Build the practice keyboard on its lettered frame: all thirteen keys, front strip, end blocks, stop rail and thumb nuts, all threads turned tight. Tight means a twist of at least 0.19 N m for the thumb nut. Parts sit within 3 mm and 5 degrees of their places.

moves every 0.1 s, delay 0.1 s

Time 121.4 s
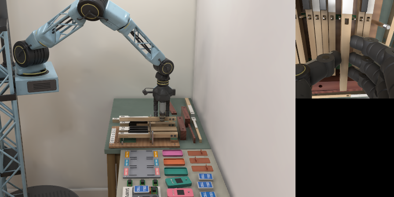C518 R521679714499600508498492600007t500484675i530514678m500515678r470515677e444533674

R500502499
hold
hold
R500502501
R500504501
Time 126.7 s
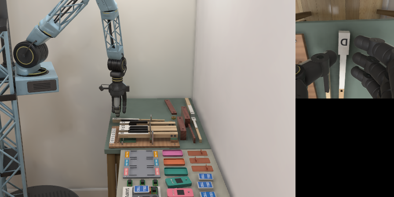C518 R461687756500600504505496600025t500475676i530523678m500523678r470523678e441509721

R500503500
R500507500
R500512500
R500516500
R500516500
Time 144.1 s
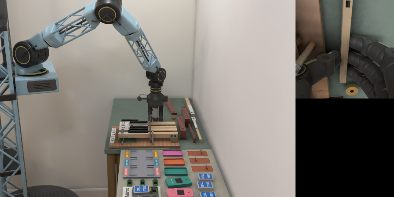C518 R513697745500600505502495600005t500484675i530513678m500513678r470513678e458538696

hold
R499494500
R499487500
R500477500
R501469499
R503458494
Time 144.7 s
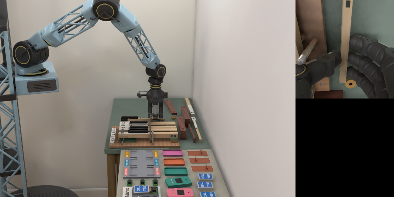C518 R513690746500600505502495600005t500484675i530513678m500513678r470513678e455535695

R505452487501499501500
R511455474e477485472
R518466461501498501500
R522484451502497501500
R523501449502497501500
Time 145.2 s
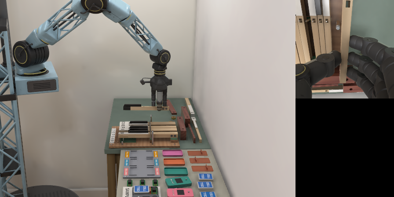C518 R520669730499600507499493600005t500484675i530513678m500513678r470513678e444527682

R519518458502498500500
R513526471
R506524486
R503517495
hold
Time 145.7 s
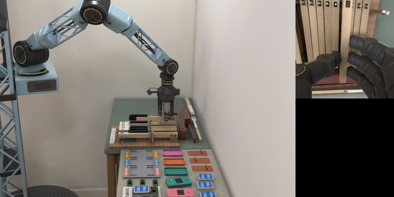C518 R526679717499600509497491600005t500484675i530513678m500513678r470513678e446536674

R499503500
hold
hold
R501502501
R500504501
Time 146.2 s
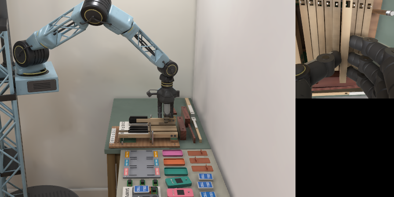C518 R526680717499600509497491600005t500484675i530513678m500513678r470513678e447537674

R500505500
R500504500
R500504500e501505497
R500504500500500499500
R499504500500500498500
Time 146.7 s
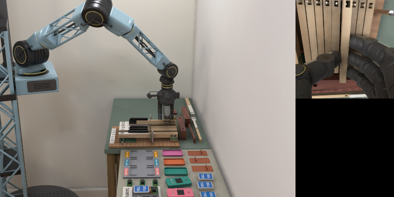C518 R526683717499600509497491600005t500484675i530513678m500513678r470513678e448539674

R498502501500500496500
R498501501500499495500
R498500499500500495500
R498501499
hold
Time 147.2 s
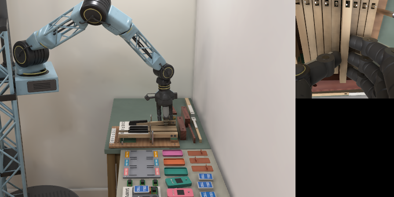C518 R525684717507599509496492600005t500484675i530513678m500513678r470513678e446536674

R500500501
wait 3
Rt500514494i500492497m500491497r500492497
Rt500500501i500499500m500499500r500499500
Rt500499500i500501500m500501500r500501500
hold
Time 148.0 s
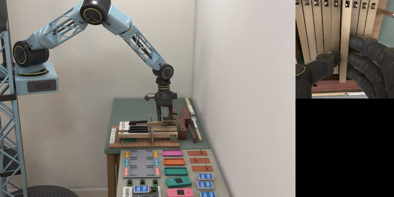C518 R525684717507599509496491600008t500482676i530513678m500513679r470513678e446536674

Rt500500499i500501500m500501500r500501500
Rt500500499i500501500m500501500r500501500
Rt500499499i500502499m500502499r500502499
hold
Ri500502500m500502500r500502500
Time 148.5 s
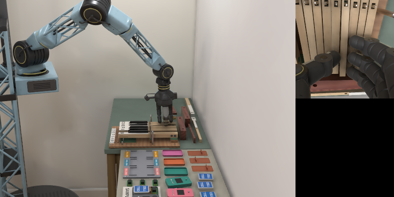C518 R525684717507599509496491600011t500481675i530516678m500515678r470515678e446536674

Rm500502500
Rt500500501r500502501
hold
Ri500501500
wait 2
R500495501
R501489504t500498500i500502500m500502500r500502500
R504487516499501500500t500495500i500505500m500506500r500505500
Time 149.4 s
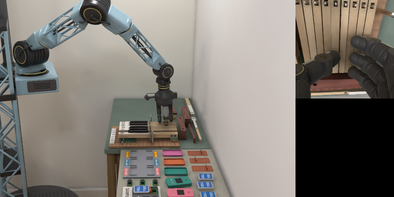C518 R526683718507599509496491600014t500480676i530518678m500518678r470518678e446536674

R508489529t500491500i500508500m500509500r500509500
R511492539498502501500t500489500i500511500m500511500r500511500
R512495541498502501500t500488500i500512500m500511500r500512500
R512496542498503501500t500488500i500512500m500511500r500511500
R512497542t500488500i500512500m500511500r500511500e516505529
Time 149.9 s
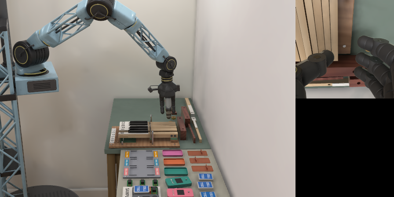C518 R530678734506600506499494600039t500468676i530531678m500531678r470531678e450533686

R512498542498502500500t500488500i500511500m500512500r500511500e515506529
R511499541498502500500t500488500i500511500m500512500r500512500
R512498543498503500500t500487500i500512500m500512500r500512500
R512498543498503501500t500487500i500512500m500512500r500512500
R512499542498502501500t500487500i500512500m500512500r500512500
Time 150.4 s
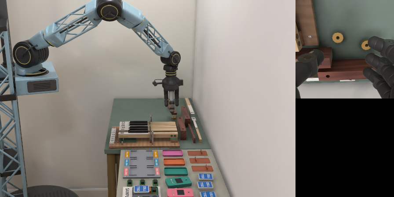C518 R536677756505600502504497600074t500451676i530548678m500548678r470548678e458536702

R512500541499502501500t500488500i500512500m500512500r500512500
R511500542499502500500t500488500i500512500m500511500r500512500
R512499542498502500500t500488500i500511500m500511500r500511500
R512500543498502500500t500489500i500510500m500510500r500510500e511514532
R512500542498502501500
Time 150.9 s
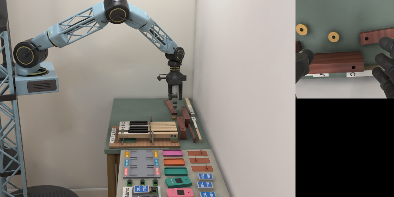C518 R543677780503600499508501600112t500432676i530567678m500567678r470567679e466543723

R512500541498502501500
R511501542498502500500
R511501542499503500500
R512501542499503500500
R512502542498502500500
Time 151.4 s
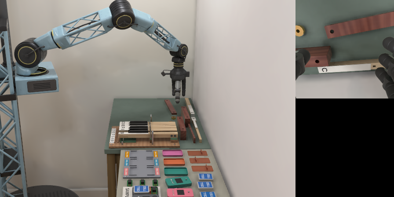C518 R549677800502600496513504599119t500428676i530570678m500570678r470570679e470551738

R511503542498502501500
R511504542499502501500e505530536
R512504541499502500500e503532536
R512506541498502500500
R511507542498502500500
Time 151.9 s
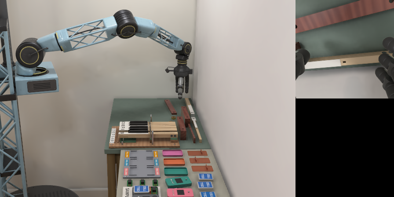C518 R555679822500600493516507598119t500428676i530570678m500570678r470570679e472565757

R511510538499502500500
R510513533499502500500
R507514523
R503513513
R501507504
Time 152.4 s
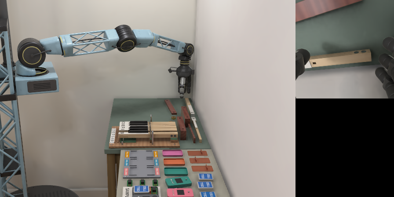C518 R560685839498600491519509598119t500428676i530570678m500570678r470570679e469588779

R501503500
hold
hold
hold
hold
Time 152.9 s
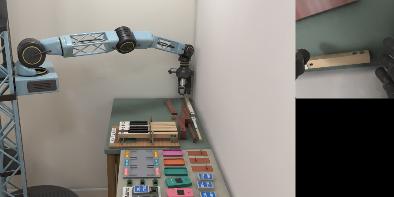C518 R560686839499600491519509598119t500428676i530570678m500570678r470570679e469590781

R500502500
R500505500
R500510500
R500514500
R500515500
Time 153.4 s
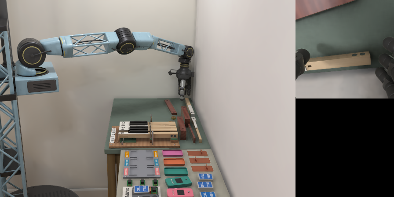C518 R560690839499600491519509598119t500428676i530570678m500570678r470570679e469593781

R499513500
R500510500
R500506499
R500503498
R499501495
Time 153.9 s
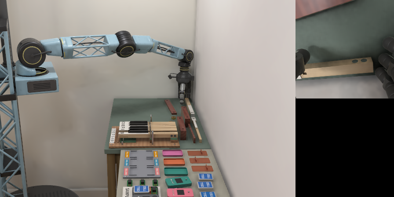C518 R560695839499600491519509598119t500428676i530570678m500570678r470570679e469596782

R495499494
R490499493
R486499493
R485500492
R485500493
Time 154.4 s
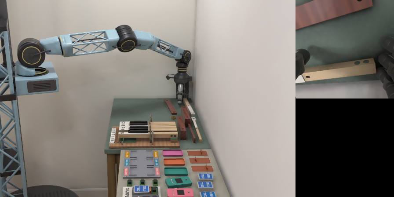C518 R555695836499600491519509598119t500428676i530570678m500570678r470571679e471588776

R488499494e503485487
R493494498e502491493
R499489500e501495498
R502483501
R501481501
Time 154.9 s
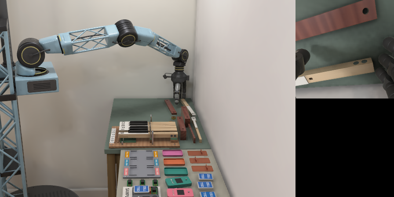C518 R552692834499600491519509598119t500428676i530570678m500570678r470571679e471580771

R500484500
R500490500
R500496500
hold
hold
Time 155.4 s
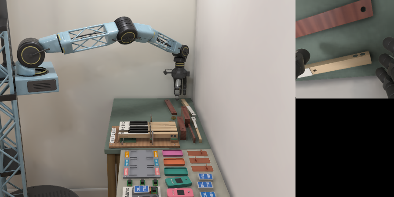C518 R552686834499600491519509598119t500428676i530570678m500570678r470571679e471576771

R497496497t500504500i500497500m500497500r500498500
R493493493500501500500t500507500i500493500m500494500r500494500
R486491485500502500500t500510500i500490500m500491500r500491500
R479494479500502500500t500509500i500489500m500489500r500489500
R476495475500503500500t500507500i500489500m500489500r500489500
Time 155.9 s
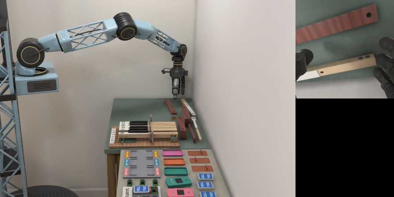C518 R548684830499600491521509597105t500435676i530563678m500563678r470564678e471570767

R475497475501503501500t500505500i500489500m500488500r500489500
R475498475501503501500t500505500i500489500m500488500r500489500e497473472
R475499474t500507500i500489500m500488500r500489500
R475499474501503500500t500508500i500488500m500489500r500488500
R475500475501505500500t500509500i500488500m500489500r500488500
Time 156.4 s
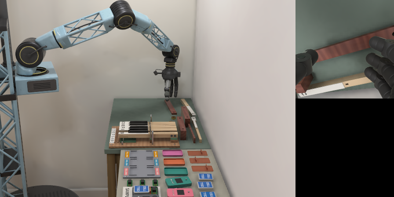C518 R535683817499600492525508596079t500443676i530546678m500546678r470547678e469553754

R475500474501508500500t500509500i500488500m500489500r500488500
R476499474502510500500t500510500i500488500m500488500r500488500
R478499474503515500500t500511500i500488500m500488500r500488500
R481499477503518500500t500512500i500494500m500489500r500488500
R486500482504520499500t500512500i500495500m500495500r500494500e492484486
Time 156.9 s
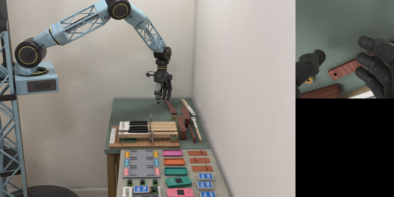C518 R522683802499600497547503588045t500458677i530527678m500527678r470528679e463537742

R491500487504521498500t500512500i500496500m500496500r500496500e492486491
R496500492504522497500t500513500e493488497
R500499496503522497500t500504498i500497499m500497499r500496499
R504500499503521497500t500512496i500493498m500493498r500493498
R507500501503521497500t500503500i500499500m500500499r500500499
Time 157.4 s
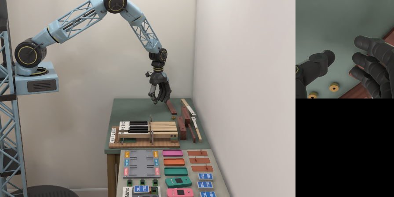C518 R520683799504600502575495566028t500471676i530523678m500523678r470523678e460532741

R511500506502521496500t500506499i500498500m500498500r500499500
R516500510502521496500t500497501i500503501m500503501r500503501
R522500515502519496500t500499501
R526500518501517497500
R528500521501513497500
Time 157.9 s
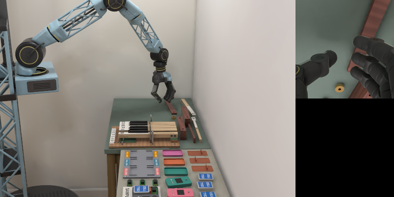C518 R528683803512599504593488534024t500474675i530523678m500522678r470522678e458531749

R528500522500509497500r500501500
R528499521500506498500
R527500521500505499500e508521513
R528500522500504499500e509523512
R528501522500503498500
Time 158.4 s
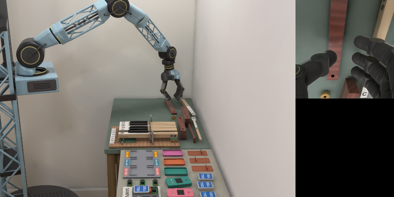C518 R543683815514599502597486520025t500474676i530523678m500523678r470523678e461540759

R528500522501502498500
R527502522501502499500
R527503521500502499500
R525505521500502499500
R519506516
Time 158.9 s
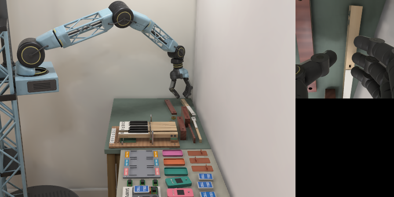C518 R558684827516599502597484516025t500474676i530523678m500523678r470523678e466557769

R512507508500501499500
R505505503
hold
hold
hold
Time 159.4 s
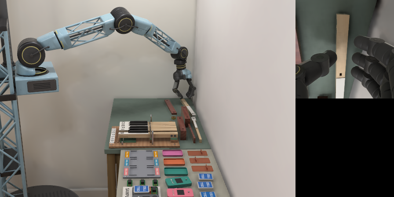C518 R562686830516599501598484515025t500474676i530523678m500523678r470523678e467562771

R500503500
R500507500
R501512500
R501516500
R500517500
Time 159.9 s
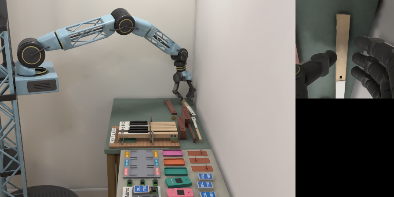C518 R562689830516599501597484515025t500474676i530523678m500523678r470523678e468564772

R499514500
R500510500
R500508500
R500505500
hold
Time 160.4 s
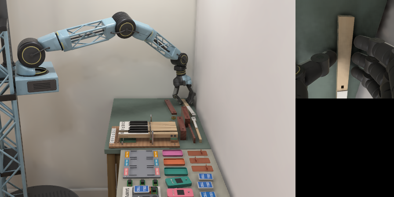C518 R562696830516599501598484515025t500475676i530523678m500523678r470523678e469569773

Rt500502500i500499500m500499500r500498500
Rt500501500i500499500m500500501r500499500
Rt500507498i500496499m500497499r500496499
Rt500516494i500492497m500492497r500492497
Rt500522491i500488496m500488496r500488496
Rt500516493i500491497m500491497r500492497
Rt500515494r500492498
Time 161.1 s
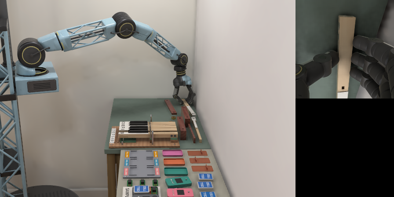C518 R562696830516599502597484515017t500480675i530520677m500520677r470520677e469569773

R498499499i500492498m500492498
R496499499t500514495
R495498499
R495499499t500510496i500494498m500494498r500494498
R497500499t500504499i500498500m500498500r500498500
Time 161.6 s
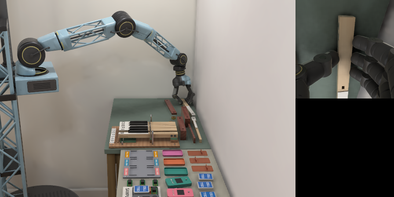C518 R561696829517599502597483515017t500479675i530520677m500520677r470520677e468567773

Rt500500499i500501500m500501500r500501500
hold
Rt500500499i500501500m500501500r500501500
Rt500499500i500501500m500501500r500501500
Ri500502500m500502500r500502500
Rt500499500
hold
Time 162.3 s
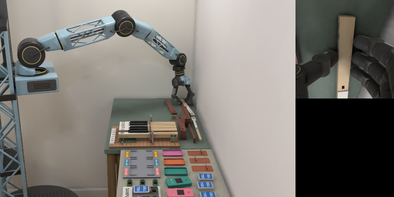C518 R560696829517599502597483515023t500477675i530523678m500523678r470523678e468567773

Rt500499500
Rt500498501m500501500r500501500
Rt500498501i500501500
Rt500498501
Rt500498500
R500500500500500501500
R500500500500500503500t500499500
R502501500499500506500
R503502500499500507500
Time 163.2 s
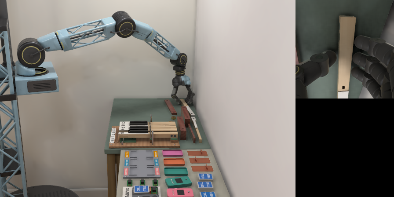C518 R560696829514599501598486515027t500474676i530524678m500524678r470524678e469568772

R502502500499500507500
R501501500500500505500
hold
hold
hold
